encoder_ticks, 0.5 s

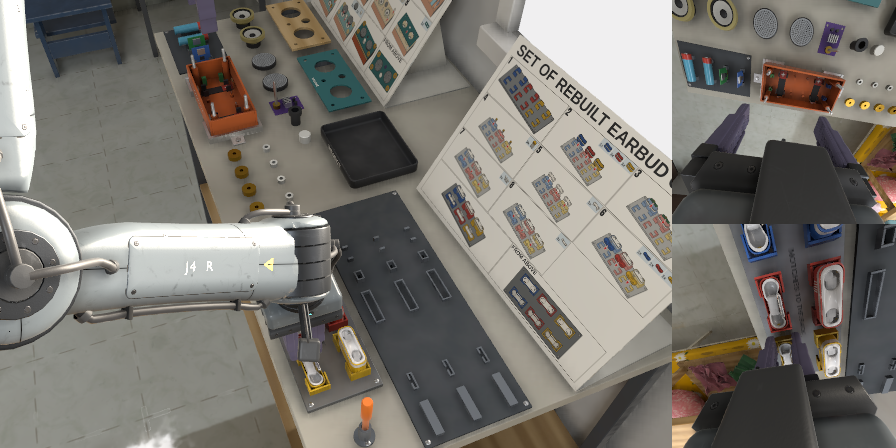R joints -23 41 -17 95 -43 -47 -18, 207 -352 792, 0 0 -100, 100 -3 0, 23. L joints -33 -1 2 126 11 -93 -13, 240 270 945, 0 0 -100, 0 -100 0, 94. Torso joints 626. Base. Camera 87 -785 1552, 24 61 -75, 93 -36 0
1782,2520,1852,3127,1558,1509,1846,23,1668,2041,2069,3482,2171,993,1903,94,626,0,0,2048

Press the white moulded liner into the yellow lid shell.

1777,2528,1853,3140,1550,1509,1843,23,1668,2041,2069,3482,2171,993,1903,94,626,0,0,2048
